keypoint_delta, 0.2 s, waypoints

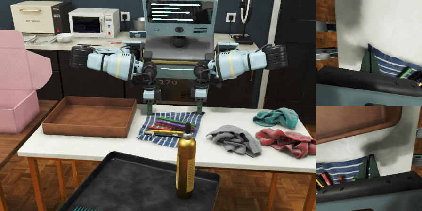R -35 663 1331, 1 100 -1, 7 0 100, 6. L 202 658 1339, 0 100 0, -11 0 -99, 2. Base. Camera 1477, 0 43 90, 100 -1 0

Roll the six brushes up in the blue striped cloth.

R500503499500500505499500496 L499500500501500495502500504 B500500500
